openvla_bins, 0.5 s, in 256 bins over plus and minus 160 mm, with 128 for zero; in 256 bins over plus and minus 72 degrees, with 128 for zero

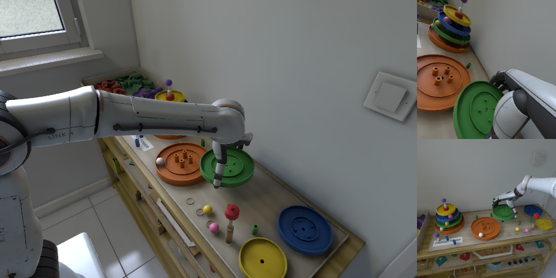R 52 84 820, -1 80 60, 27 -58 77, 136, tips 22 -30 166, 30 165 165, 5 167 166, -18 164 164, -40 158 138. Base. Camera 663, 2 -79 -61

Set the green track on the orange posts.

55 97 157 128 149 145 255 128 128 128 128 128 128 129 128 128 128 127 129 128 128 128 128 128 128
